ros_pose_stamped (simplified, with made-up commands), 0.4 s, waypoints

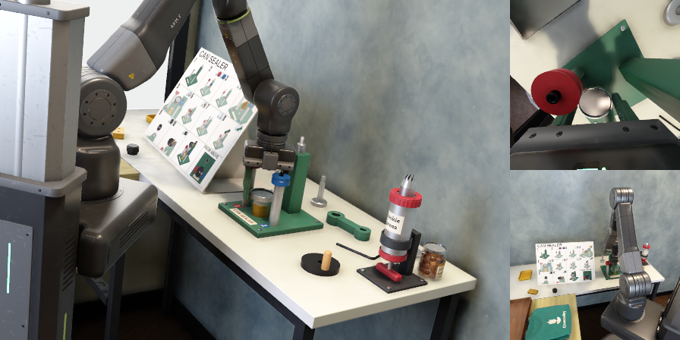R 308 -329 62, 1 0 -100, 27 -96 0, 65. Base. Camera -1194 -546 642, 93 15 -33, 21 -97 14
pose: {position: {x: 0.3083, y: -0.3285, z: 0.0617}, orientation: {x: 0.991, y: 0.136, z: 0.004, w: 0.001}}
gripper: {position: 0.0650}
base: {forward: 0.0000, left: 0.0000, turn_left: 0.000}

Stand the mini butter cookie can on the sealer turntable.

pose: {position: {x: 0.3109, y: -0.3477, z: 0.1123}, orientation: {x: 0.993, y: 0.109, z: 0.043, w: -0.003}}
gripper: {position: 0.0680}
base: {forward: -0.0001, left: -0.0001, turn_left: 0.000}
